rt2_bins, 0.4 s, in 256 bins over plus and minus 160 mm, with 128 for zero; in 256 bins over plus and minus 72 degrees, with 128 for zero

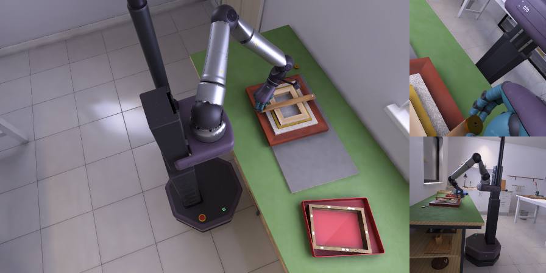R 384 100 917, 1 -1 -100, -92 -39 -1, 22, tips 14 27 124, 24 64 125, 6 64 125, -10 43 56, -22 42 51. Base. Camera -83 -459 1989, 12 43 -90, 94 -35 -4

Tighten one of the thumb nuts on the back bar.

0 128 128 128 128 128 86 237 128 128 128 128 128 128 128 128 128 128 128 128 128 128 128 128 128 128
